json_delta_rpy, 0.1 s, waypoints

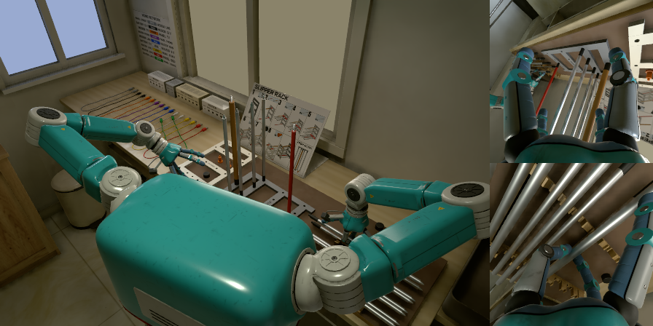R 410 -242 85, 0 0 -100, 96 -28 0, 5, tips 0 -8 122, 97 0 107, 0 10 122, -97 0 108. L 377 321 191, 23 -72 -66, 9 69 -72, 126, tips 0 73 123, 73 0 123, 0 -73 123, -73 0 123. Base. Camera -363 -321 946, 69 40 -61, 48 -88 -3

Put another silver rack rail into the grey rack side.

{"right": {"position": {"x": 5.1, "y": 11.8, "z": 9.0}, "rotation": {"roll": 0.7, "pitch": 5.7, "yaw": -7.3}, "grip": 0.00, "thumb": {"thumb_x": 0.0, "thumb_y": 25.3, "thumb_z": -20.7}, "index": {"index_x": -5.4, "index_y": 0.0, "index_z": 4.6}, "middle": {"middle_x": 0.0, "middle_y": -34.7, "middle_z": -32.0}, "ring": {"ring_x": 5.2, "ring_y": 0.0, "ring_z": 4.4}}, "left": {"position": {"x": -0.4, "y": 0.0, "z": 0.1}, "rotation": {"roll": 0.1, "pitch": 0.0, "yaw": -0.2}, "thumb": {"thumb_x": 0.0, "thumb_y": -0.1, "thumb_z": 0.0}, "index": {"index_x": -0.7, "index_y": 0.0, "index_z": -0.2}, "middle": {"middle_x": 0.0, "middle_y": -0.4, "middle_z": -0.3}, "ring": {"ring_x": 0.7, "ring_y": 0.0, "ring_z": -0.3}}, "base": {"forward": 0.0, "left": -0.1, "turn_left": 0.1}}
